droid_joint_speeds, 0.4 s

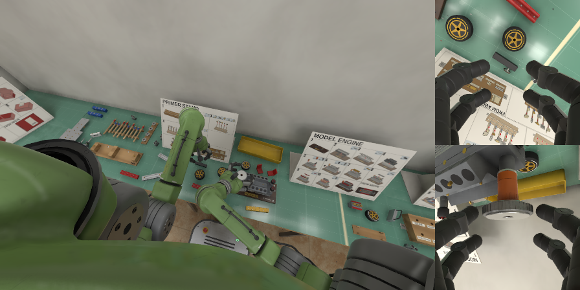R joints -65 -24 33 91 80 125 131, 384 -27 160, 70 -41 -58, 51 86 1, 60, tips 19 -38 146, 18 39 147, -18 38 147, -18 -39 147. L joints -2 -44 87 66 54 -140 -4, 401 189 191, -1 0 -100, -50 87 1, 38, tips 19 27 146, 18 -27 146, -18 -26 146, -18 27 147. Torso joints 814. Base. Camera 98 18 845, 50 13 -85, 26 -97 0

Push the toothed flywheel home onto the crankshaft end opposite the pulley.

[0.00, 0.01, -0.01, -0.01, 0.00, -0.01, 0.01, 0.73, 0.000, 0.023, 0.000, 0.000, -0.022, 0.000, 0.000, -0.038, 0.000, 0.000, 0.037, 0.000, 0.00, 0.00, 0.00, 0.00, 0.00, 0.00, 0.00, 0.70, 0.000, 0.000, 0.000, 0.000, 0.000, 0.000, 0.000, 0.000, 0.000, 0.000, 0.000, 0.000, 0.000, 0.000, 0.000, 0.000]
